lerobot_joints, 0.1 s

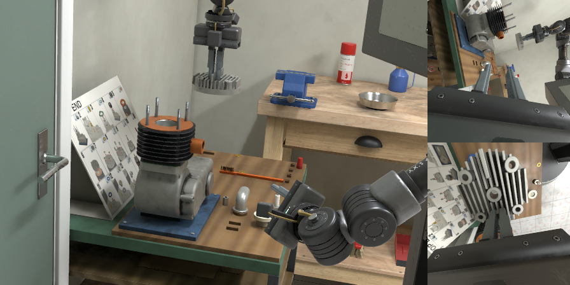R joints 110 39 -116 115 -71 8 -73, 483 -277 1156, 0 0 -100, -84 55 0, 6. L joints 55 45 -96 64 3 67 -69, 537 224 1031, 1 -100 -9, -53 -8 84, 30. Torso joints 932. Base. Camera 1110 1360 1542, -35 -89 -31, -94 34 8
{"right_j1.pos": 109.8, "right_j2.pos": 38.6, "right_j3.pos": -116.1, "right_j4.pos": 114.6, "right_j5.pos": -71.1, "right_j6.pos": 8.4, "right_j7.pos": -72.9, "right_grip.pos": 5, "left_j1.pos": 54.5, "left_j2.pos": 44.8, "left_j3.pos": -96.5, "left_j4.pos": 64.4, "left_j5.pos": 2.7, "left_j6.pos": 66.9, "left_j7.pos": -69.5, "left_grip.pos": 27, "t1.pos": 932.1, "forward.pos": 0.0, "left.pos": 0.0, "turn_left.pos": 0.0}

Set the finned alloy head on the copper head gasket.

{"right_j1.pos": 109.7, "right_j2.pos": 30.1, "right_j3.pos": -115.2, "right_j4.pos": 102.8, "right_j5.pos": -71.5, "right_j6.pos": 12.9, "right_j7.pos": -75.8, "right_grip.pos": 0, "left_j1.pos": 54.5, "left_j2.pos": 44.9, "left_j3.pos": -96.5, "left_j4.pos": 64.5, "left_j5.pos": 2.7, "left_j6.pos": 66.9, "left_j7.pos": -69.5, "left_grip.pos": 27, "t1.pos": 932.0, "forward.pos": 0.0, "left.pos": 0.0, "turn_left.pos": 0.0}
